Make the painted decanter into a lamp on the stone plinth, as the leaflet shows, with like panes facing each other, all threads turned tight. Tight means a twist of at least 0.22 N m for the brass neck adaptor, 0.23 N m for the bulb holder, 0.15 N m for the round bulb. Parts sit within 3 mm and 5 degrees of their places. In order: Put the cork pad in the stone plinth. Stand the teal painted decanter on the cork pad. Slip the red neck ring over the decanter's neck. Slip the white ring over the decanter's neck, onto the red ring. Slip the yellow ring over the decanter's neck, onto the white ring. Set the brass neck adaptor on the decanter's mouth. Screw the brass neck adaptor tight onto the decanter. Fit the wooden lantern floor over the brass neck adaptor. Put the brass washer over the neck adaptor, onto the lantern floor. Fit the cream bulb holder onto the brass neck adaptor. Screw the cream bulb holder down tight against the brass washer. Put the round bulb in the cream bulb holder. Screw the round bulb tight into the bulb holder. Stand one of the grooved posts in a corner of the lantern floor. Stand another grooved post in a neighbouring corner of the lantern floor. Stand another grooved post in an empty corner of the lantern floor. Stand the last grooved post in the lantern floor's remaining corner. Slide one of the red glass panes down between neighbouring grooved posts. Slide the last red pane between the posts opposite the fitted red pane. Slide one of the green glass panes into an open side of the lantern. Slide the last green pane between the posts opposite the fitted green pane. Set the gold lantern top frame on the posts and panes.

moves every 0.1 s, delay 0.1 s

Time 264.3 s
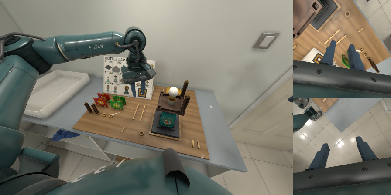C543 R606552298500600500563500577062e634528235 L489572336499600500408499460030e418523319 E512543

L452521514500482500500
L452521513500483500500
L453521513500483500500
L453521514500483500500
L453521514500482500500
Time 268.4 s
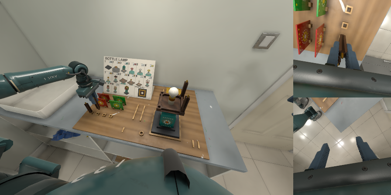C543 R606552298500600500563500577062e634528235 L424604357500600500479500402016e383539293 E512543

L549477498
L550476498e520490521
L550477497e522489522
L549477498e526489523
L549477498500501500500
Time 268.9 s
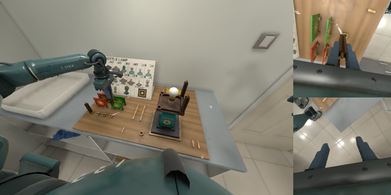C543 R606552298500600500563500577062e634529235 L450592355500600500480500402016e392535304 E512543

L549477498
L549477497
L548477498
L549477498
L549477498
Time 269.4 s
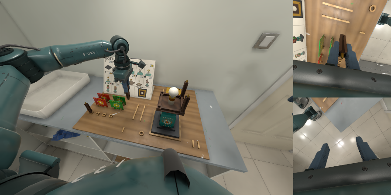C543 R606552298500600500563500577062e634528235 L476579354499600500479500402016e409529316 E512543

L549477498
L550476497
L549477497e544484507
L549477498
L547478498
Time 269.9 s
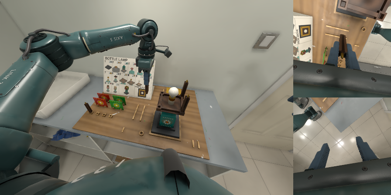C543 R606552298500600500563500577062e634528235 L503566353499600500479500402016e432522322 E512543

L541481498
L532487499
L521497499
L511506499
L503507500
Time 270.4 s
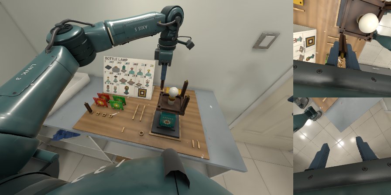C543 R606552298500600500563500577062e634528235 L520560352499600501479500402016e452517322 E512543

hold
hold
L500500500
hold
L501502501500501500500
L501504501
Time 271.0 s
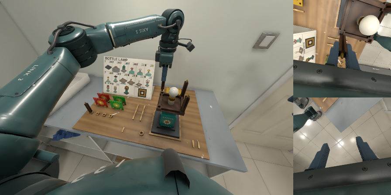C543 R606552298500600500563500577062e634528235 L520561352500600501479501402016e452518322 E512543

L501505501500502500500
L501504501
L501504500500501500500
L501504500500501500500
L500505500
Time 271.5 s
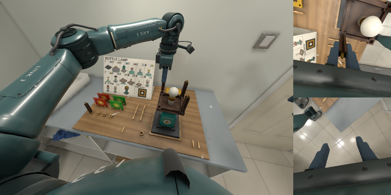C543 R606552298500600500563500577062e634528235 L521564353500600501476501403016e453519323 E512543

L500505500
L500505500
L500505500
L500505500
L500505500
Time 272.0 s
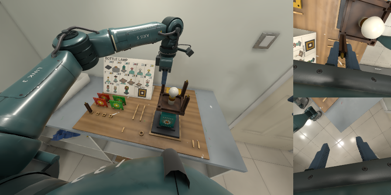C543 R606552298500600500563500577062e634528235 L521566353500600501476501403016e453521323 E512543

L500505500
L500505500
L500505500
L500504500
L500503500
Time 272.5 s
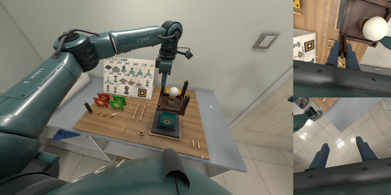C543 R606552298500600500563500577062e634528235 L521569353500600501476501403016e452522323 E512543

hold
hold
L500501500500500500514
hold
hold
hold
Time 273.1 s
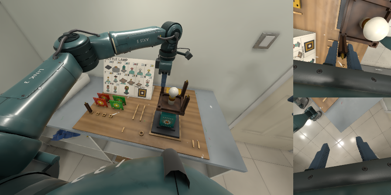C543 R606552298500600500563500577062e634528235 L521569353500600501476501403029e452522323 E512543

L500494500
L500483500
L499473500
L496469500
L489476500
